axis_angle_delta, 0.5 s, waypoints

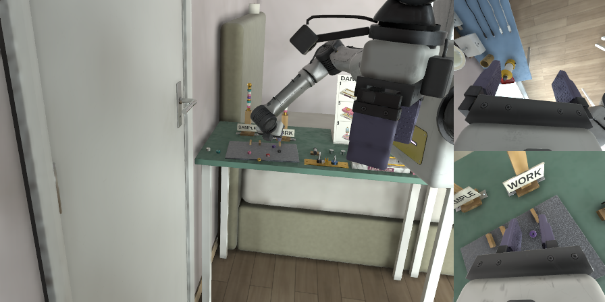R 218 -715 59, -41 -67 -62, -86 52 0, 34. L 342 432 451, 6 0 -100, -63 -77 -4, 94. Camera 544 833 598, -8 -93 -36, -100 8 2

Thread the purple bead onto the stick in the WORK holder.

right position: 0.0 0.1 -2.9; rotation: 0.14 -0.09 -0.99 1.1
left position: 0.0 0.0 0.0
